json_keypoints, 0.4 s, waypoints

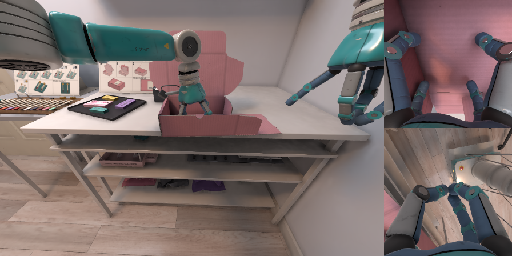R 405 -202 945, -20 -14 -97, -59 81 1, 4, tips 0 -8 123, 9 0 124, 0 9 123, -98 0 106. L 542 84 829, 3 -15 -99, 54 83 -11, 92, tips 0 53 123, 53 0 123, 0 -53 123, -52 0 123. Base. Head 12 32. Camera 165 18 1043, 83 17 -54, 21 -98 0
{"right": {"points": [429.4, -186.0, 1061.7, 412.5, -212.1, 945.2, 398.4, -192.6, 945.3], "thumb": [0.0, -8.5, 122.9], "index": [9.4, 0.0, 123.7], "middle": [0.0, 9.0, 123.4], "ring": [-98.4, 0.0, 106.2]}, "left": {"points": [538.2, 102.3, 947.9, 572.2, 130.5, 823.1, 511.8, 36.9, 835.8], "thumb": [0.0, 52.9, 122.9], "index": [52.9, 0.0, 123.0], "middle": [0.0, -52.6, 123.2], "ring": [-52.2, 0.0, 123.4]}, "base": [0.0, 0.0, 0.000], "head": [0.208, 0.566]}

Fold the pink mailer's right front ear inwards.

{"right": {"points": [429.2, -185.9, 1061.5, 412.2, -212.0, 945.0, 398.3, -192.7, 945.1], "thumb": [0.0, -8.3, 122.8], "index": [8.8, 0.0, 123.7], "middle": [0.0, 8.7, 123.4], "ring": [-97.8, 0.0, 106.8]}, "left": {"points": [525.0, 104.7, 947.1, 560.5, 131.8, 822.4, 494.2, 41.9, 834.6], "thumb": [0.0, 52.8, 122.9], "index": [52.5, 0.0, 123.0], "middle": [0.0, -53.0, 123.2], "ring": [-52.6, 0.0, 123.4]}}
